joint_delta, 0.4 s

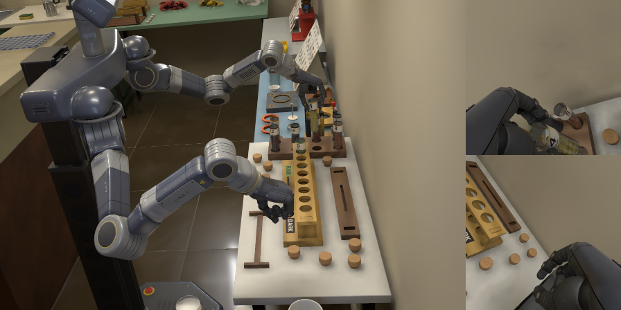R joints 68 64 -51 88 71 -88 -19, 511 -380 217, 0 0 -100, 91 40 0, 0, tips 17 47 121, 21 73 125, 5 33 83, -10 40 66, -21 39 59. L joints 30 64 -48 79 23 -90 39, 643 249 212, 5 2 -100, -94 -33 -6, 25, tips 15 -26 124, 24 -65 126, 6 -66 125, -10 -40 60, -21 -39 54. Torso joints 593. Base. Camera 553 -1297 929, -11 86 -50, 99 7 -11

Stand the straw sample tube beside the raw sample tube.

R500501501500501499501501t498500499i500500500m500500500r500500500l500500500 L433533480597477386603485t501488497i499507498m500505498r500499497l500499498 T499 B500500500
